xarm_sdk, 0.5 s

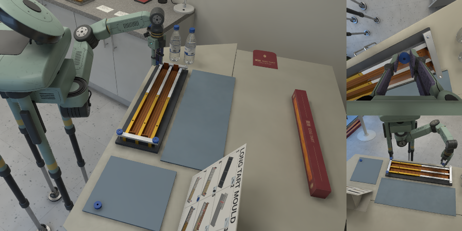R 569 358 107, 0 -1 -100, 66 75 -1, 26. Base. Camera 598 -910 933, 5 72 -69, 100 -1 5
arm.set_servo_cartesian([569.1, 357.8, 106.8, -179.5, 0.2, 138.4])
arm.set_gripper_position(182)
base.move(0.0, 0.0, 0.0)

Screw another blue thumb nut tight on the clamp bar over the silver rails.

arm.set_servo_cartesian([589.0, 434.3, 100.0, -180.1, -0.2, 172.7])
arm.set_gripper_position(0)
